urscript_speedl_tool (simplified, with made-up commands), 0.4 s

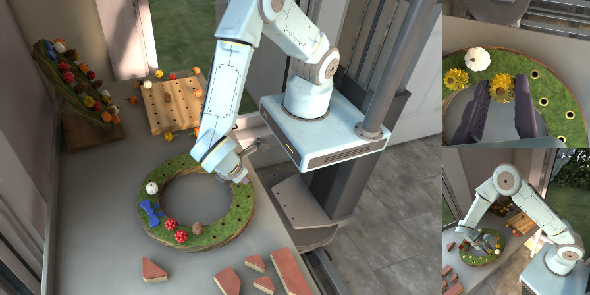R 60 644 553, 39 87 32, 64 -1 -77, 28. Base. Camera 724, 0 69 72, 100 0 0

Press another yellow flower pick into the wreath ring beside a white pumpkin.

speedl(in_tool([-0.002, -0.007, 0.007, 0.00, 0.00, 0.00]), a=5)
rq_move(255)
set_base([0.000, 0.000, 0.000])
